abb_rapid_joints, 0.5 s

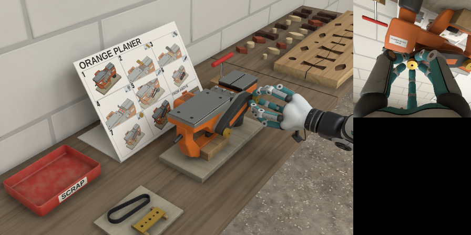R joints 55 40 93 116 65 166, 647 -476 154, 100 -1 0, 1 81 58, 31, tips 0 -24 147, 23 -7 147, 14 19 146, -14 19 147, -23 -8 147. Torso joints 494. Base. Camera 238 385 698, 53 -65 -54, -78 -63 0
MoveAbsJ [54.7,40.5,92.8,116.4,64.8,166.3], vmax, fine, tool0;
g_MoveTo 31.5;
Set_thumb [0.0,-24.1,147.0];
Set_index [22.7,-7.5,146.8];
Set_middle [14.0,19.2,146.5];
Set_ring [-13.6,19.0,146.7];
Set_little [-22.7,-7.6,146.7];
Set_torso [493.7];
Set_base [0.0,0.0,0.0];

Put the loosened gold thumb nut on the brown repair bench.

MoveAbsJ [54.7,40.5,92.8,116.5,64.9,165.4], vmax, fine, tool0;
g_MoveTo 22.3;
Set_thumb [0.0,-18.1,147.0];
Set_index [17.8,-5.5,146.8];
Set_middle [11.0,15.2,146.5];
Set_ring [-10.6,15.0,146.7];
Set_little [-17.7,-5.6,146.7];
